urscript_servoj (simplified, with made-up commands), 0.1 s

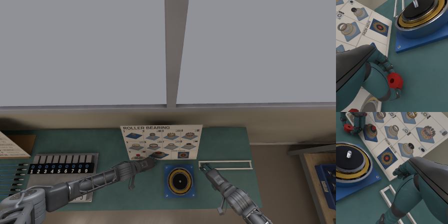R joints -46 36 -19 110 8 -18 4, 178 -219 110, 0 1 -100, 85 52 1, 96, tips 15 -14 122, 21 108 123, 4 108 124, -12 109 121. L joints 12 40 -82 83 17 -11 8, 239 113 22, 1 1 -100, -42 91 0, 32, tips 15 -22 124, 21 -69 125, 4 -69 125, -13 -64 122. Torso joints 723. Base. Head 0 69. Camera 216 0 1001, 36 0 -93, 0 -100 0
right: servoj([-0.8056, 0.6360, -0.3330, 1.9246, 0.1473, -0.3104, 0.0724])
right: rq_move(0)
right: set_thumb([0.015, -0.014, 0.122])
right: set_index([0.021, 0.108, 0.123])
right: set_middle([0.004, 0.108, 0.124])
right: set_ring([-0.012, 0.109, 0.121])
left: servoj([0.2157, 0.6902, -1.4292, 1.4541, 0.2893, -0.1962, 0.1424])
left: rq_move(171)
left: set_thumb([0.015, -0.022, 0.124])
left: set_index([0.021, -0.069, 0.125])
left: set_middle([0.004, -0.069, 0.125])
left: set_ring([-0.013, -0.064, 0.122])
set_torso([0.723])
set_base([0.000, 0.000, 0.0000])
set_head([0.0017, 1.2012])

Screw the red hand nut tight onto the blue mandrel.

right: servoj([-0.8072, 0.6359, -0.3327, 1.9247, 0.1467, -0.3098, 0.0724])
right: set_middle([0.004, 0.108, 0.125])
left: servoj([0.1231, 0.7156, -1.3124, 1.5415, 0.2273, -0.2628, 0.1770])
left: rq_move(213)
left: set_thumb([0.017, -0.043, 0.118])
left: set_index([0.021, -0.055, 0.122])
left: set_middle([0.004, -0.062, 0.123])
left: set_ring([-0.013, -0.062, 0.122])
set_base([0.000, 0.000, 0.0003])
